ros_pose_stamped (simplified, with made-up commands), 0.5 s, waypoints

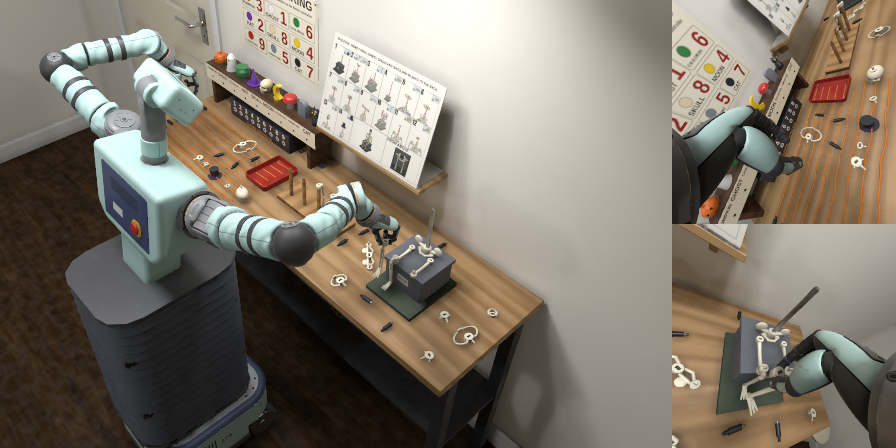R 435 -454 190, 4 7 -100, 78 -62 -1, 5, tips 12 28 105, 13 53 106, 6 37 54. L 404 425 250, 0 -1 -100, -82 57 0, 14, tips 13 -21 105, 13 -58 106, 6 -37 62. Base. Camera -503 -1279 1409, 50 54 -68, 74 -67 1
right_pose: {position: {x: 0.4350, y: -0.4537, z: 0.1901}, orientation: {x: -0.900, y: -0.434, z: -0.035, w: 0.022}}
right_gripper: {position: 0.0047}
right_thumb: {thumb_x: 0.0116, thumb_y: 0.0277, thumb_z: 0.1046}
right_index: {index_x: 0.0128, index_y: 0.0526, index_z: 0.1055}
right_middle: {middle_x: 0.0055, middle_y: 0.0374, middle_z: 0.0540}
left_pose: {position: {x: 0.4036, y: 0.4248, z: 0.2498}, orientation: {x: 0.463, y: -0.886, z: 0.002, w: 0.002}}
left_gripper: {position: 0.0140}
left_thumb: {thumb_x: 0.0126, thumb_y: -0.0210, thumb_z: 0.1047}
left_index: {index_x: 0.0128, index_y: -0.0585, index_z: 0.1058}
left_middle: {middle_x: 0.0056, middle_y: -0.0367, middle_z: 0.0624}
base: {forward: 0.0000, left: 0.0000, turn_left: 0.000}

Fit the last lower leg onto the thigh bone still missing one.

right_pose: {position: {x: 0.4442, y: -0.5260, z: 0.1561}, orientation: {x: -0.962, y: -0.270, z: -0.033, w: 0.014}}
right_gripper: {position: 0.0004}
right_thumb: {thumb_x: 0.0119, thumb_y: 0.0365, thumb_z: 0.1030}
right_index: {index_x: 0.0138, index_y: 0.0450, index_z: 0.1033}
right_middle: {middle_x: 0.0055, middle_y: 0.0369, middle_z: 0.0543}
left_pose: {position: {x: 0.4036, y: 0.4248, z: 0.2499}, orientation: {x: 0.463, y: -0.886, z: 0.003, w: 0.003}}
left_gripper: {position: 0.0138}
left_thumb: {thumb_x: 0.0128, thumb_y: -0.0212, thumb_z: 0.1047}
left_index: {index_x: 0.0128, index_y: -0.0584, index_z: 0.1057}
left_middle: {middle_x: 0.0056, middle_y: -0.0368, middle_z: 0.0625}
